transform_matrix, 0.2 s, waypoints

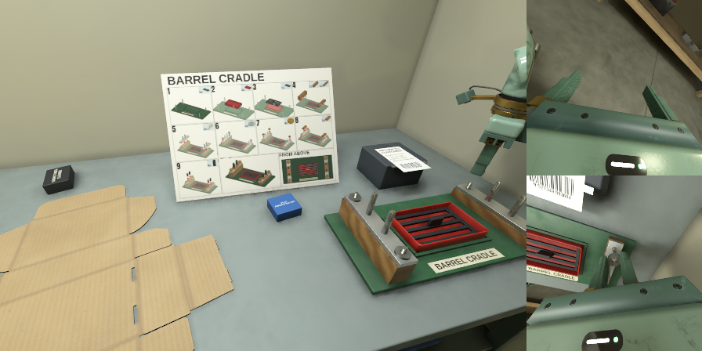R 541 -597 951, 0 0 -100, 50 -87 0, 21. L -113 357 383, -86 -8 -51, -27 91 31, 110. Base. Head -14 34. Camera 224 -22 1234, 80 -20 -56, -25 -97 0
right matrix: 0.866 0.500 -0.004 0.541 0.500 -0.866 -0.005 -0.597 -0.006 0.002 -1.000 0.951; gripper: 0.021
left matrix: -0.439 -0.268 -0.857 -0.113 -0.402 0.912 -0.080 0.357 0.803 0.309 -0.509 0.383; gripper: 0.110
base: 0.000 0.000 0.000
head: -0.248 0.599

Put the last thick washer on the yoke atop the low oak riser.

right matrix: 0.869 0.495 0.001 0.541 0.495 -0.869 -0.005 -0.597 -0.001 0.005 -1.000 0.936; gripper: 0.000
left matrix: -0.443 -0.269 -0.856 -0.113 -0.402 0.912 -0.079 0.357 0.801 0.309 -0.512 0.384
base: 0.000 0.000 -0.001
